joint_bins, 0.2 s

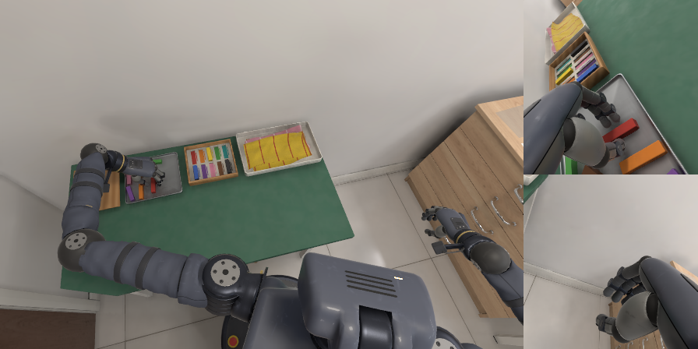R joints 86 91 -82 137 -115 54 -141, 442 -300 112, 17 4 -99, 95 25 17, 25, tips 15 27 125, 21 67 125, 4 67 125, -12 67 121, -28 69 109. L joints 69 100 -83 70 136 -81 -98, 327 627 27, 0 0 -100, -49 87 0, 22, tips 15 -28 124, 23 -65 125, 6 -66 125, -10 -40 66, -21 -39 59. Torso joints 528. Base. Camera 20 145 924, 46 11 -88, 30 -95 3

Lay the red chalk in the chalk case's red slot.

128 128 128 128 128 128 128 66 128 128 128 128 128 128 128 128 128 128 128 128 128 128 128 127 127 125 127 130 130 125 59 128 128 128 128 128 128 128 128 128 128 128 128 128 128 128 128 128 128 128
